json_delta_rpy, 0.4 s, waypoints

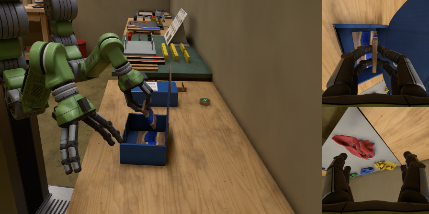R 442 -466 194, 48 -22 -85, 42 91 0, 126, tips 18 -74 147, 18 74 147, -18 74 147, -18 -74 147. L 498 -65 145, 48 5 -87, 87 8 49, 4, tips 18 9 145, 18 -12 146, -18 -12 146, -18 9 146. Base. Camera 661 -1048 603, -10 90 -42, 99 12 4

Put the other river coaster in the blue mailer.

{"right": {"position": {"x": -0.5, "y": 0.3, "z": 0.3}, "rotation": {"roll": -0.1, "pitch": 0.0, "yaw": 0.0}, "thumb": {"thumb_x": 0.1, "thumb_y": 0.1, "thumb_z": 0.0}, "index": {"index_x": 0.0, "index_y": -0.5, "index_z": -0.1}, "middle": {"middle_x": 0.0, "middle_y": -0.8, "middle_z": 0.0}, "ring": {"ring_x": 0.0, "ring_y": 0.7, "ring_z": 0.1}}, "left": {"position": {"x": 33.2, "y": 3.6, "z": -51.4}, "rotation": {"roll": -0.3, "pitch": -1.1, "yaw": 0.0}, "grip": 0.00, "thumb": {"thumb_x": 0.0, "thumb_y": -18.4, "thumb_z": -10.0}, "index": {"index_x": 0.0, "index_y": 28.6, "index_z": -16.2}, "middle": {"middle_x": 0.0, "middle_y": 28.6, "middle_z": -16.1}, "ring": {"ring_x": 0.0, "ring_y": -27.8, "ring_z": -16.3}}, "base": {"forward": 0.0, "left": -0.1, "turn_left": 0.0}}
